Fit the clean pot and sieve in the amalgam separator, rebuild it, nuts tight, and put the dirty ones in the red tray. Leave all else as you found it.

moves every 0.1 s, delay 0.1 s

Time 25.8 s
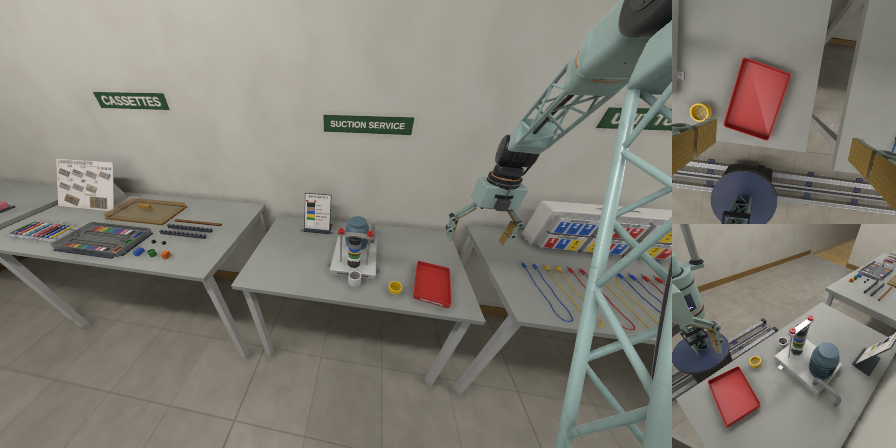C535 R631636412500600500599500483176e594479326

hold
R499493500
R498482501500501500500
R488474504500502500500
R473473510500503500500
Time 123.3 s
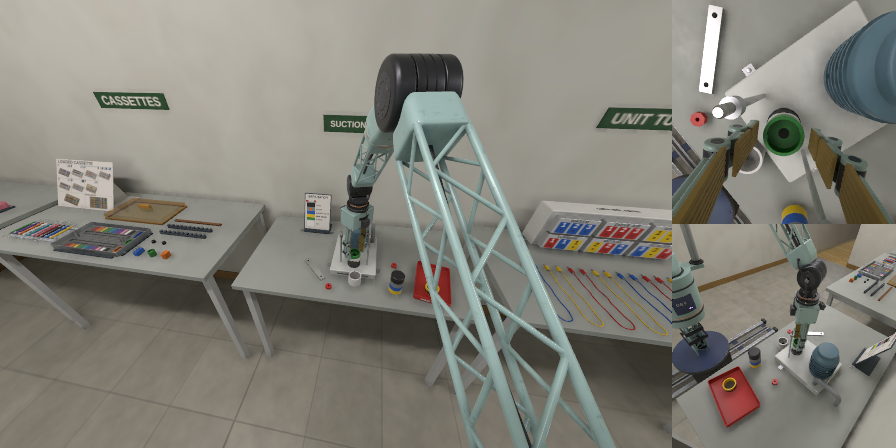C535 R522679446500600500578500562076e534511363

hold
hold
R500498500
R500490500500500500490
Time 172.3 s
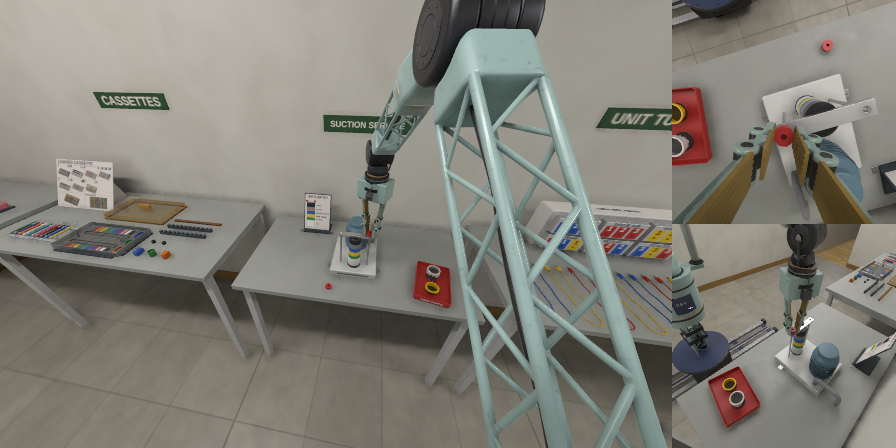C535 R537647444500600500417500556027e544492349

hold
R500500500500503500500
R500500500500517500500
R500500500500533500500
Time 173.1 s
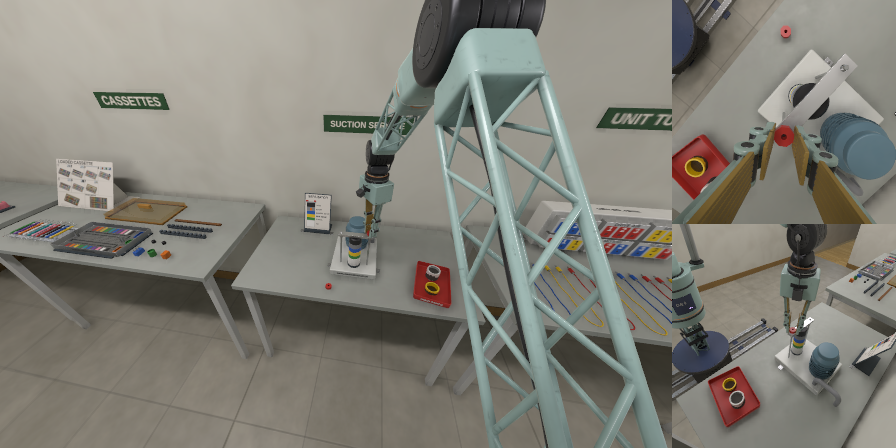C535 R537647444500600500466500594027e544492349

R500500500500542500500
R500500500500541500500
R500500500500541500500
R500500500500542500500
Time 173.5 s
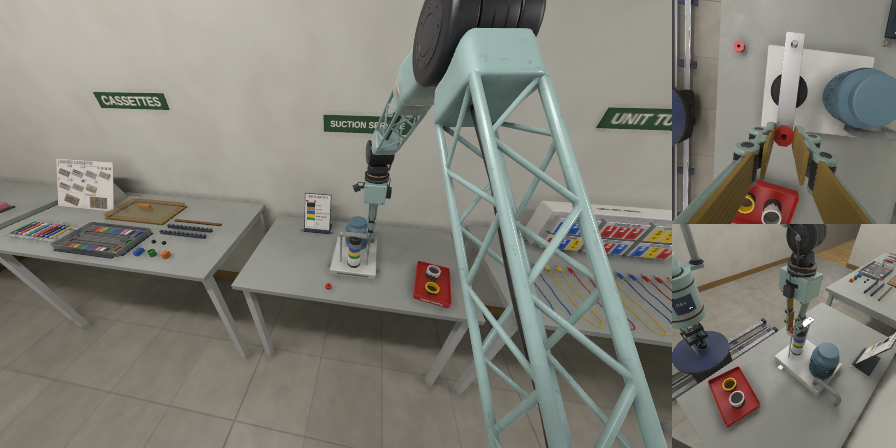C535 R537647444500600500519500598027e544492349

R500500500500542500500
R500500500500541500500
R500500500500541500500
R500500500500542500500
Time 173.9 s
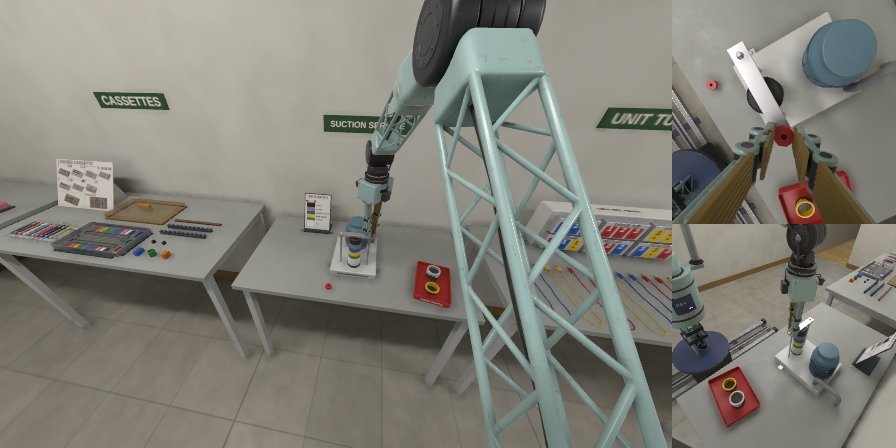C535 R537647444500600500577500564027e544492349

R500500500500542500500
R500500500500542500500
R500500500500541500500
R500500500500541500500
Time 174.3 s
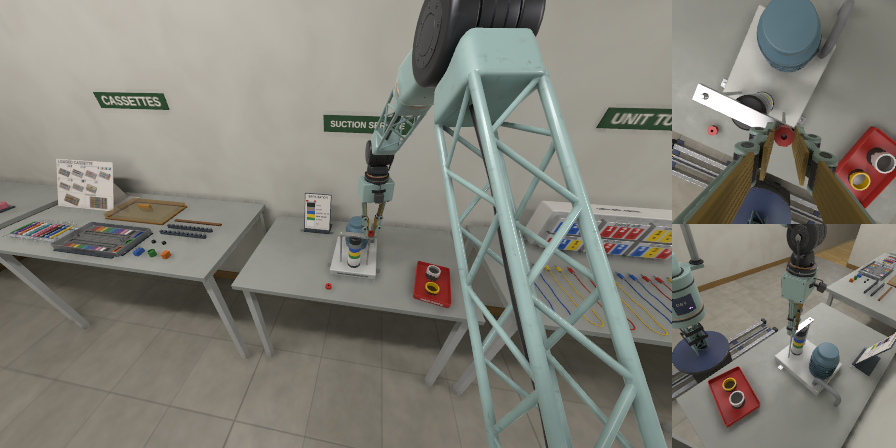C535 R537647444500600500600500507027e544492349

R500500500500542500500
R500500500500542500500
R500500500500541500500
R500500500500541500500
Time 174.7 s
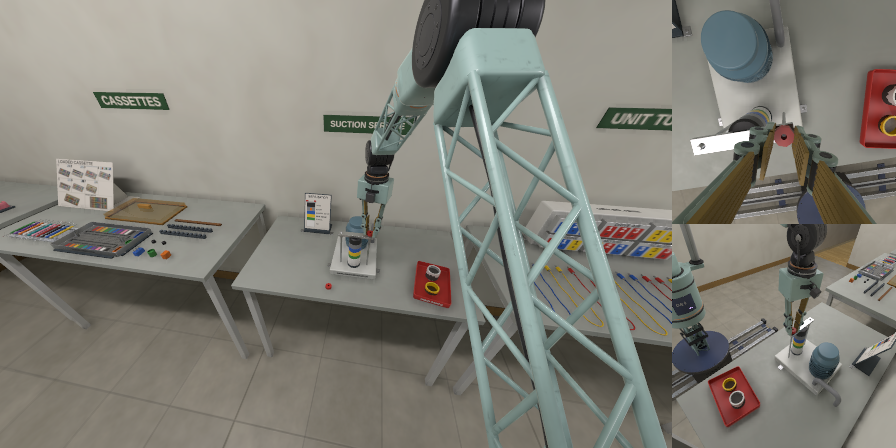C535 R537647444500600500589500455027e544492349

R500500500500542500500
R500500500500542500500
R500500500500541500500
R500500500500541500500
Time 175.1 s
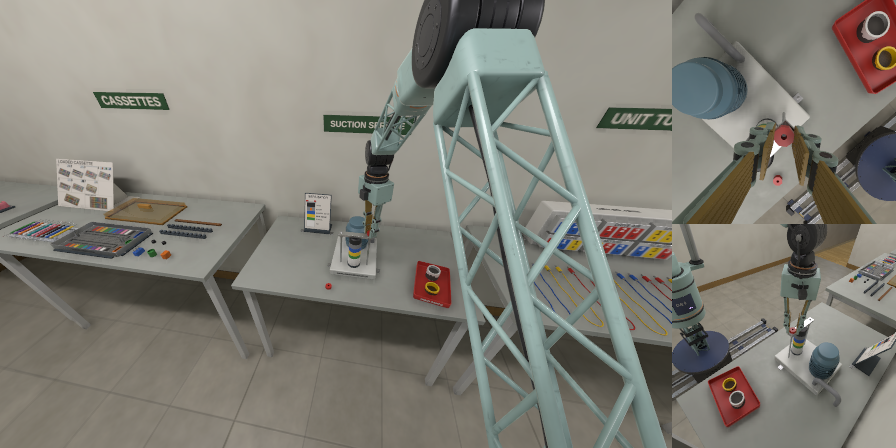C535 R537647444500600500547500412027e544492349

R500500500500542500500
R500500500500542500500
R500500500500541500500
R500500500500540500500
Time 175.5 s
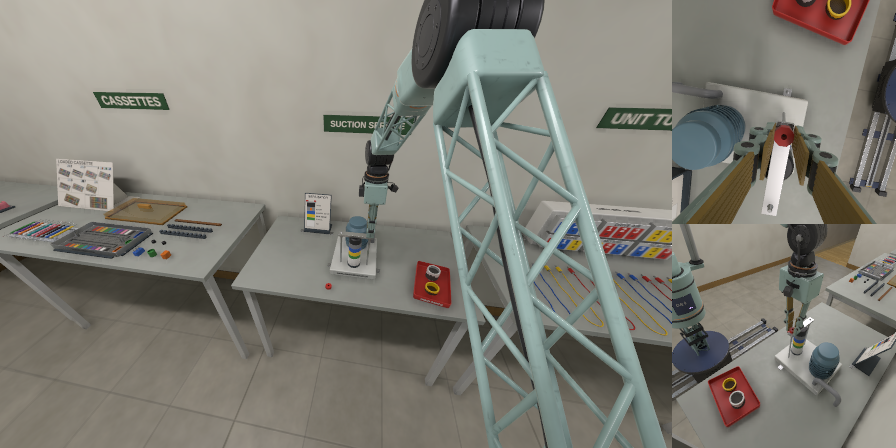C535 R537647444500600500480500402027e544493349

R500500500500530500500
R500500500500519500511
R500500500500509500500
hold
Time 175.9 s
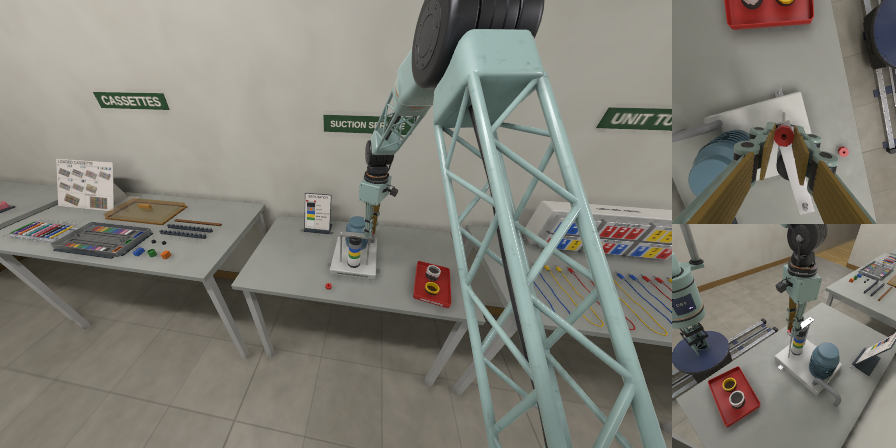C535 R537647444500600500444500417027e544493349

hold
hold
hold
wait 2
R500500500500483500500
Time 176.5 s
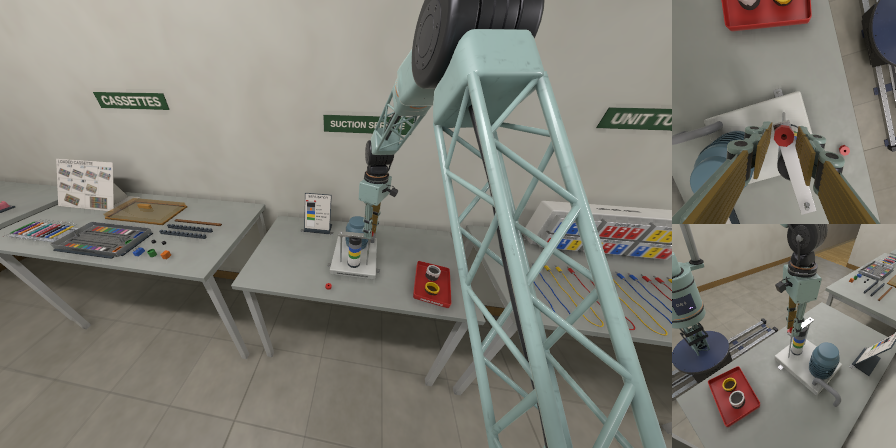C535 R537647444500600500444500417038e544493349

R500500500500466500500
R500500500500458500500
R500500500500458500500
R500500500500458500500
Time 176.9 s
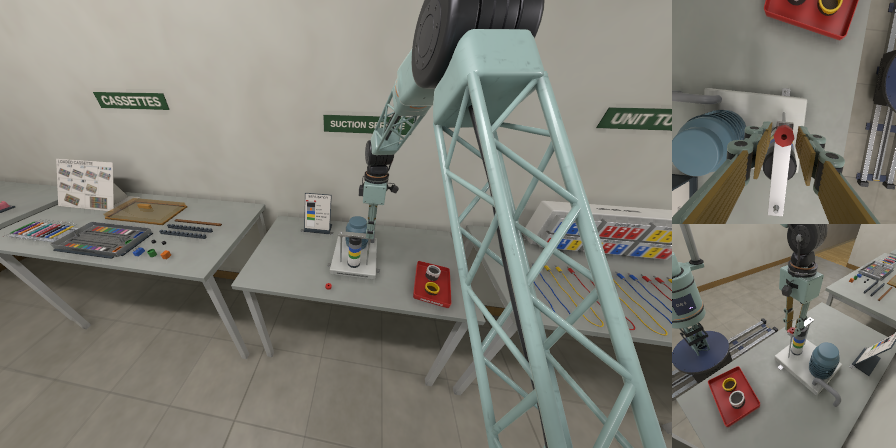C535 R537647444500600500488500401038e544493349

R500500500500459500500
R500500500500459500500
R500500500500458500500
R500500500500458500500
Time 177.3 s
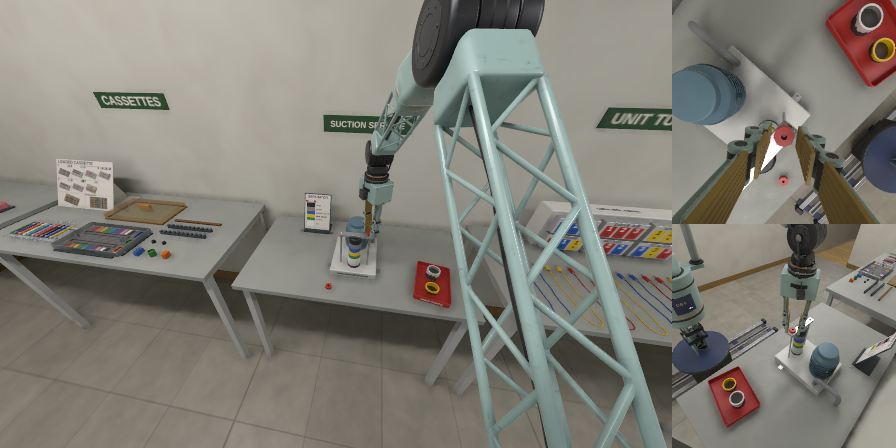C535 R537647444500600500540500408038e544492349

R500500500500459500500
R500500500500459500500
R500500500500459500500
R500500500500458500500
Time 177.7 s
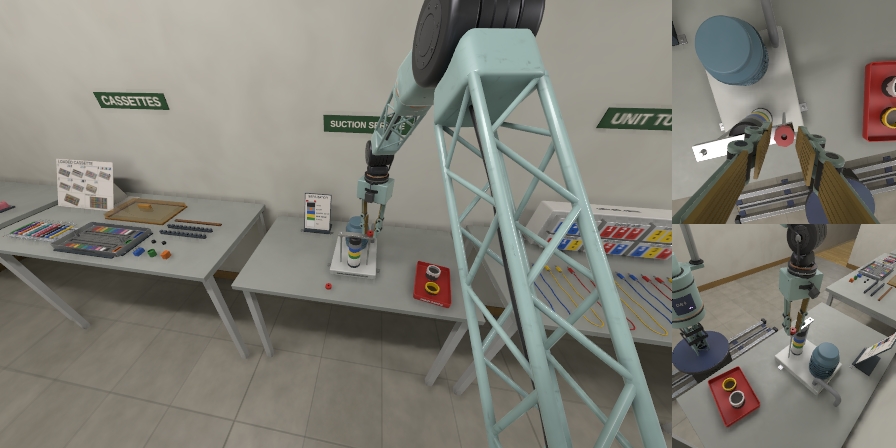C535 R537647444500600500589500455038e544492349

R500500500500458500500
R500500500500459500500
R500500500500459500500
R500500500500459500500
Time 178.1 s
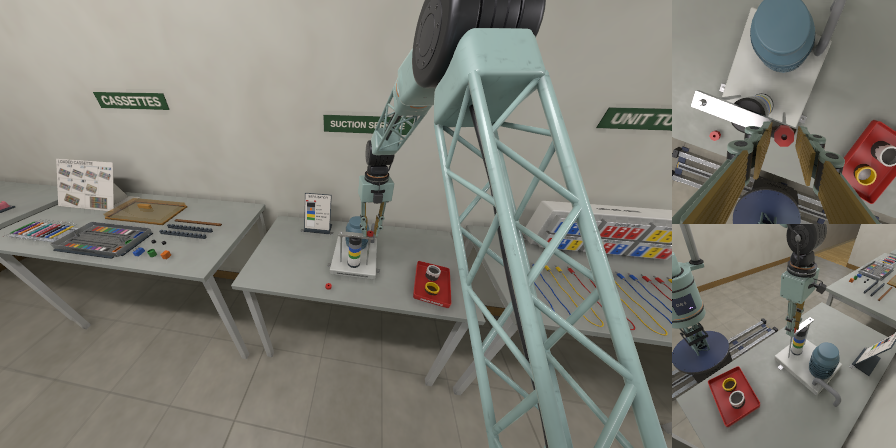C535 R537647444500600500599500514038e544492349

R500500500500458500500
R500500500500458500500
R500500500500459500500
R500500500500459500500
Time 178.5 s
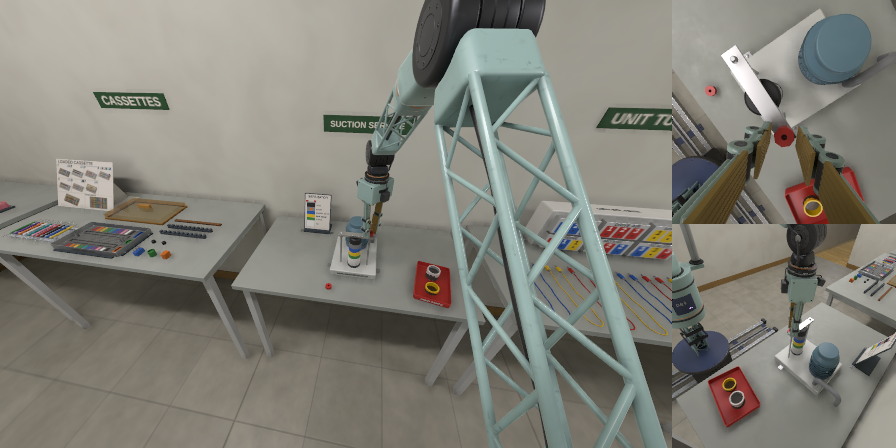C535 R537647444500600500572500569038e544492349

R500500500500459500500
R500500500500459500500
R500500500500458500500
R500500500500458500500
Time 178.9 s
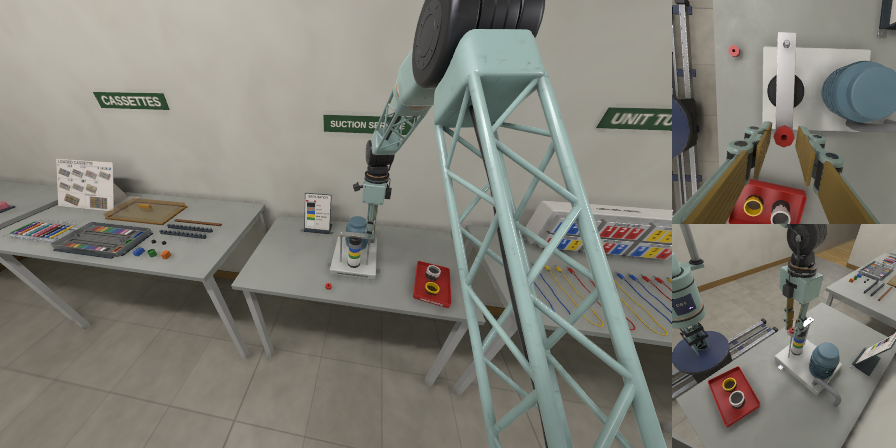C535 R537647444500600500520500598038e544493349

R500500500500459500500
R500500500500459500500
R500500500500458500500
R500500500501459500500
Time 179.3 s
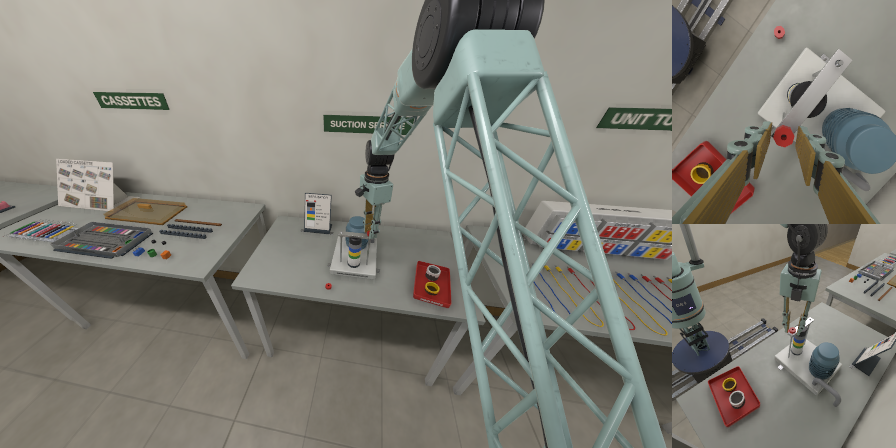C535 R537647444500600500459500591038e544493349

R500500500501461500500
R500500500500470500500
R500501500500481500500
R500501500500491500500
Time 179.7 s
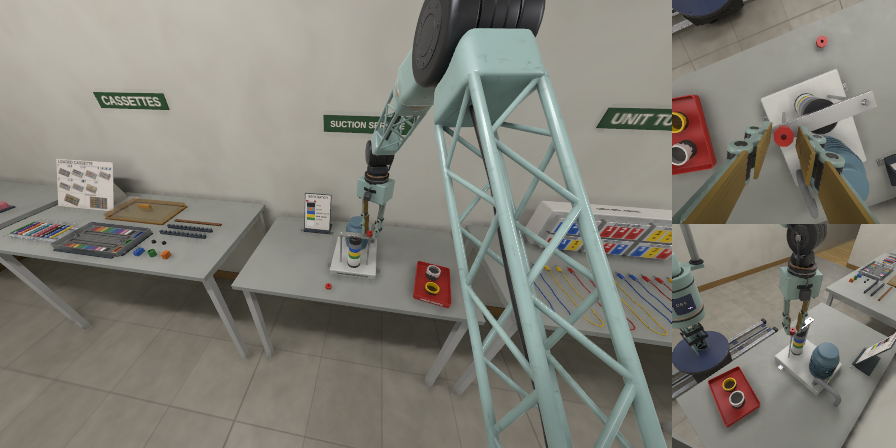C535 R537647444500600500420500560038e544492349

hold
hold
R500500500500501500478
hold
